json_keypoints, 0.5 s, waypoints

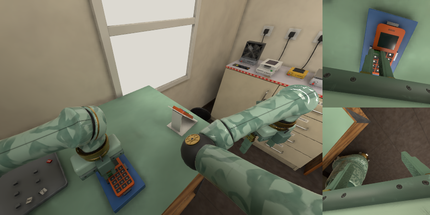R 402 -424 47, 0 0 -100, 2 -100 0, 110. L 416 99 56, 0 0 -100, 48 -88 0, 13. Base. Camera 204 -18 461, 75 -17 -63, -21 -98 0
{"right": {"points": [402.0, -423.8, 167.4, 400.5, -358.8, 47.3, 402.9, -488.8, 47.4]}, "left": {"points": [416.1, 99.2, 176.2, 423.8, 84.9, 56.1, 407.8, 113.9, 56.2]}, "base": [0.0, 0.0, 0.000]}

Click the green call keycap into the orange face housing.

{"right": {"points": [402.1, -424.2, 168.3, 400.8, -359.3, 48.3, 403.0, -489.3, 48.3]}, "left": {"points": [416.0, 99.4, 162.2, 420.7, 90.6, 42.2, 411.0, 108.1, 42.2]}, "base": [-0.1, 0.1, 0.000]}
